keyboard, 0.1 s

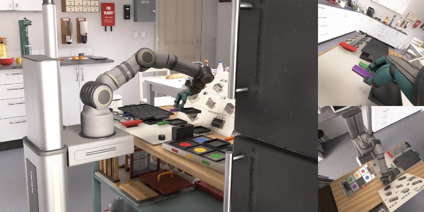R 95 436 1886, -32 93 -18, -47 1 88, 11, tips 13 27 104, 20 51 105, 6 51 105. Base. Camera 1409, 0 22 98, 100 0 0

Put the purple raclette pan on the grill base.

> d4 s2 e3 x11
